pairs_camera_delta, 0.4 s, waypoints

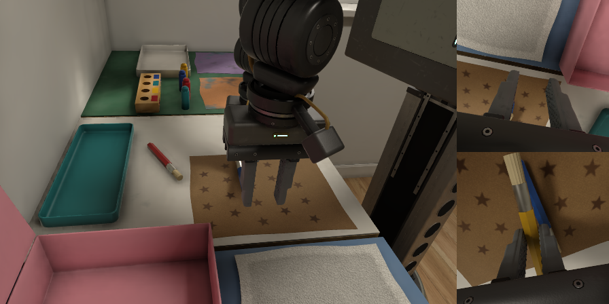R 46 5 660, -5 82 57, -100 -8 2, 16. L 47 56 419, -6 82 57, -99 3 -14, 34. Base. Camera 441, 6 -82 -57

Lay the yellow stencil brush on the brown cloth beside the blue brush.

R: position x=+19 y=+49 z=+5 rotation rx=+0.5 ry=-8.9 rz=-6.3 grip=-7 | L: position x=+0 y=+0 z=+0 | base forward=+0 left=+0 turn_left=+0.0
